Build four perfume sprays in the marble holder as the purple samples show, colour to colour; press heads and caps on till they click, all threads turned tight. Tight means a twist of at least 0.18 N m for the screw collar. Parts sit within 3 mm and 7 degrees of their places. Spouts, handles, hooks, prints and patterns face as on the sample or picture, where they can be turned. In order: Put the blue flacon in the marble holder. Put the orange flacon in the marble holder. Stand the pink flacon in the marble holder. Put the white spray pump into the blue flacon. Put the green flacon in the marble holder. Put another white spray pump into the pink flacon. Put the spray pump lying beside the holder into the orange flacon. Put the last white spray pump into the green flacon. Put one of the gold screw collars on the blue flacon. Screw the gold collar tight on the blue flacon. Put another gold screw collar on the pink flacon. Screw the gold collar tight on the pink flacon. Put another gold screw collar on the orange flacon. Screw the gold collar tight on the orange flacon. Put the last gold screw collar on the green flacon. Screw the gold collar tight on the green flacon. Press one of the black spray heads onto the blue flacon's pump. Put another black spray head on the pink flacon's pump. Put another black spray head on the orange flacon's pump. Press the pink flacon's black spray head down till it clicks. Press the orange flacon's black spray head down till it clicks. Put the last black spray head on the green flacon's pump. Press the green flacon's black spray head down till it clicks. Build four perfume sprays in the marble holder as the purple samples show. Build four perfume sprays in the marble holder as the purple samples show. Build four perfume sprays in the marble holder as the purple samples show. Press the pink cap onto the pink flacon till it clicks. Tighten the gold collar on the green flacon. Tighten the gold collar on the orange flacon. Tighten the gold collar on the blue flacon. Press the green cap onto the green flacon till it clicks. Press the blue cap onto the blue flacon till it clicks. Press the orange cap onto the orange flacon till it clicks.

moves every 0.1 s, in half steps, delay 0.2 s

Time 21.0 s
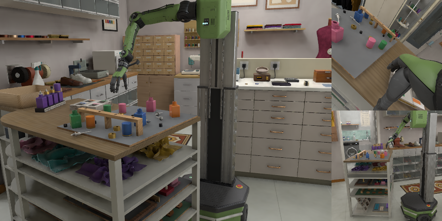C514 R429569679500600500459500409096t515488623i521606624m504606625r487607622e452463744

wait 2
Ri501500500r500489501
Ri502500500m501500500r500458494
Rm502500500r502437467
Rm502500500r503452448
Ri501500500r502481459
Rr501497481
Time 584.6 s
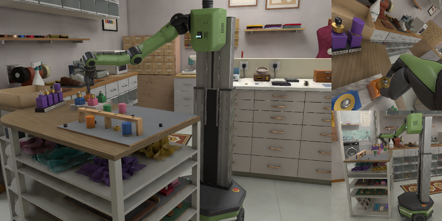C514 R379570680500600500467500595013t515527624i515565626m506545570r490542561e450519695

Rt490500500i510500500
Rt485505500i514495500
Rt486508500i513493500
Rt493509500i506492500
Rt503511499i498490498
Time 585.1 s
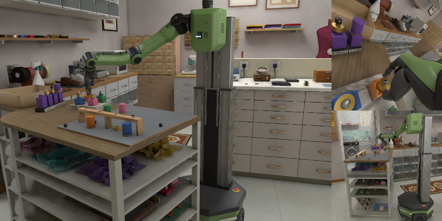C514 R379570680500600500467500595017t504524624i525568626m506545570r490542561e450519695

Rt510513499i493487497
Rt511512498i493487496
Rt512507500i494490497
Rt512507499i494490496
Ri493490496
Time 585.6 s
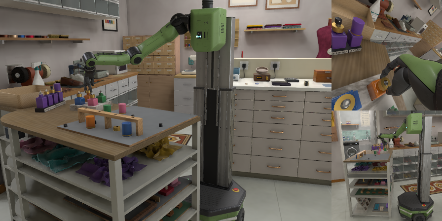C514 R379570680500600500467500595003t500535623i530560626m506545570r490542561e450519695

Rt512509497i493489495
Rt513510497i493489496
Rt513511496i493488495
Rt512513496i494488496
Ri496487496
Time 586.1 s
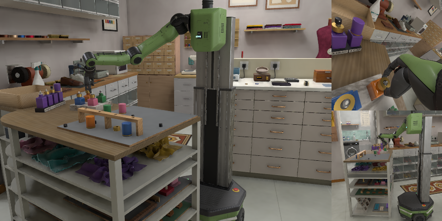C514 R379570680500600500467500595010t506529624i524563626m506545570r490542561e450519696

Rt508515495i499487496
Rt501498499i499503500
Rt500495500i500506500
R500500500t497495500i501505500
Rt492498500i507502500
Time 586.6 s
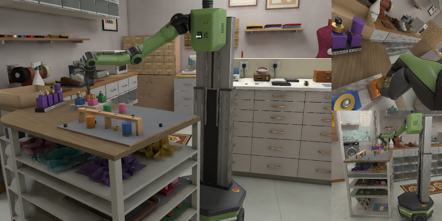C514 R379570680500600500467500595013t516527624i515566626m506545570r490542561e450519695

Rt486503500i512497500
Rt485507500i515493500
Rt490509500i509492500
Rt499510500i501490499
Rt507512499i494488497
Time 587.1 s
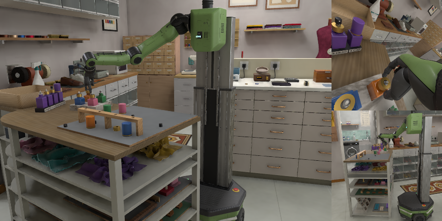C514 R379570680500600500467500595015t501526624i528567626m506545570r490542561e450519695

Rt511513498i493486496
Rt512508499i494490497
hold
Rt512507499i493490496
Rt512509498i493490496
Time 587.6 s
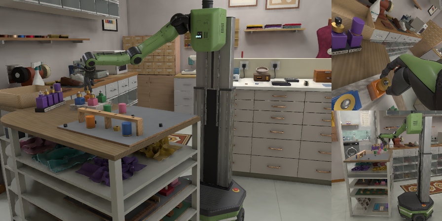C514 R379570680500600500467500595003t500534624i529560626m506545570r490542561e450519695

Rt513510497i493489495
Rt513511496i494489495
Rt512512496i494488496
Rt510514496i495488496
Rt508514496
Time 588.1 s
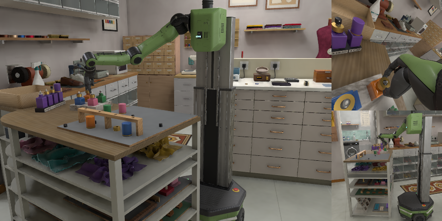C514 R379570680500600500467500595011t508529624i522563626m506545570r490542561e450519696

Rt502499500i498502500
Rt500495499i499505500
Ri500505500
R500500500t495497500i504503500
Rt489501500i511499500
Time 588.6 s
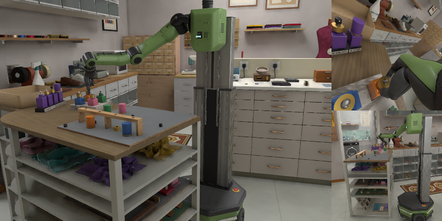C514 R379570680500600500467500595016t515526624i515567626m506545570r490542561e450519695

Rt484506500i514494500
Rt486508500i512492500
Rt495509500i505491499
Rt505512499i497489498
Rt511514498i493487496
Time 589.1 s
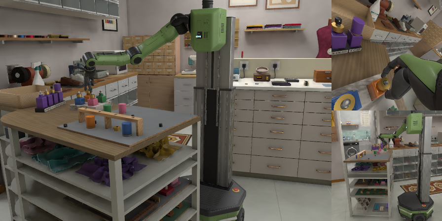C514 R379570680500600500467500595013t498527624i530565626m506545570r490542561e450519695

Rt512508499i493490497
R501500498
Rt512507499i494490496
Ri493490496
Rt512509497i493489495
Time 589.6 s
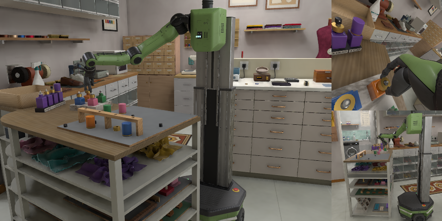C514 R379570680500600500467500595005t502533624i529560626m506545570r490542561e450519695

Rt513510497i493489496
Rt513512496i494488496
R500500500t511513496i494488496
Rt509514496
Rt503500500i497502500
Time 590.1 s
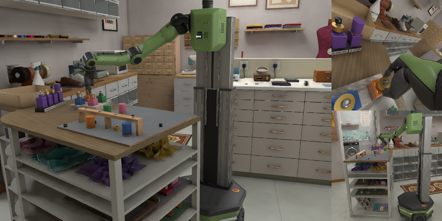C514 R379570680500600500467500595011t509528624i521564626m506545570r490542561e450519695

Rt501497499i499504500
Rt500495500i500505500
Rt498496500i503503500
Rt491500500i508501500
Rt486505500i513496500
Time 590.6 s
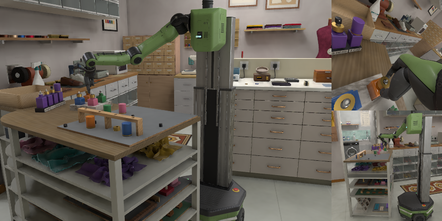C514 R379570680500600500467500595017t514524624i515568626m506545570r490542561e450519695

Rt485508500i513493500
Rt492508500i508492500
Rt501510499i500490498
Rt509513499i494487497
Rt511513498i493487496
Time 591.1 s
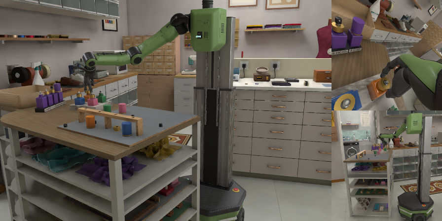C514 R379570680500600500467500595010t497529624i531563626m506545570r490542561e450519695

Rt512508499i494490497
Ri493490496
Rt512507499
Rt512509498i493489496
Rt512510497i493489496
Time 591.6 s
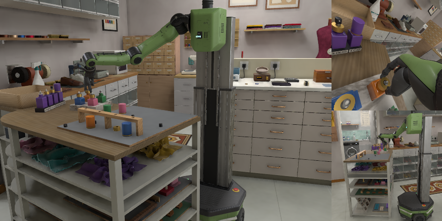C514 R379570680500600500467500595005t502533624i529561626m506545570r490542561e450519695

Rt513511496i493489495
Rt512513495i494488495
Rt510514496i496487496
Ri498487496
Rt501498500i498502500
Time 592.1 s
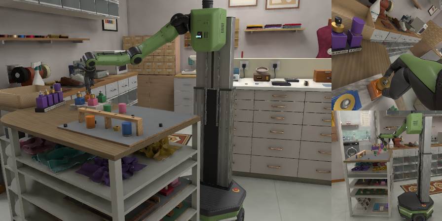C514 R379570680500600500467500595012t511528624i519564626m506545570r490542561e450519695

Rt500495499i499505500
R500500500t499495499i501505500
Rt494498500i506503500
Rt488503500i512498500
Rt484507500i514494500
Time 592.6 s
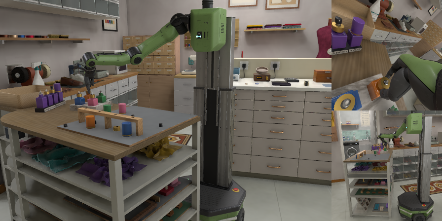C514 R379570680500600500467500595019t514523623i515569626m506545570r490542561e450519695

Rt488509500i510492500
Rt497509500i503491499
Rt506512499i496488497
Rt511513498i493486496
Rt512508499i493490497
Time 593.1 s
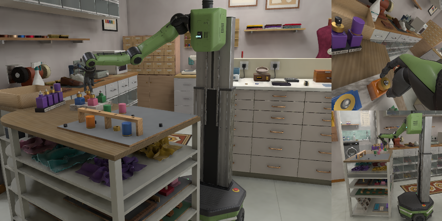C514 R379570680500600500467500595007t497532624i531562626m506545570r490542561e450519695

hold
Rt512507499
Rt512509498i494490496
Rt513510497i493490495
Rt513511496i493489495
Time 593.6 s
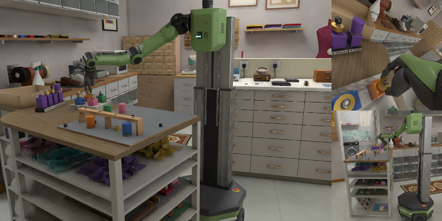C514 R379570680500600500467500595006t502532624i528561626m506545570r490542561e450519695

Rt512512496i493488496
R501500498t511513496
Rt509514496i497487496
Rt502499500i497501500
Rt501496500i499504500
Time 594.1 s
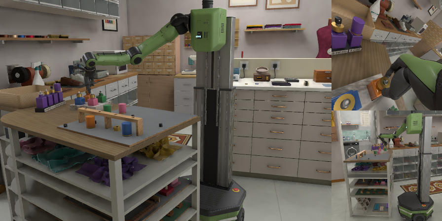C514 R379570680500600500467500595012t512528624i518565626m506545570r490542561e450519695

Rt500495500i500505500
R500500500t496497500i503503500
Rt490501500i509500500
Rt485505500i514495500
R500500500t486508500i513493500
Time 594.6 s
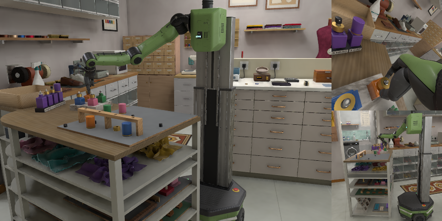C514 R379570680500600500467500595019t514523624i516570626m506545570r490542561e450519695

Rt493509499i506492499
Rt503511499i498490498
Rt510513499i494487497
Rt511512498i493487496
Rt512507499i494490497
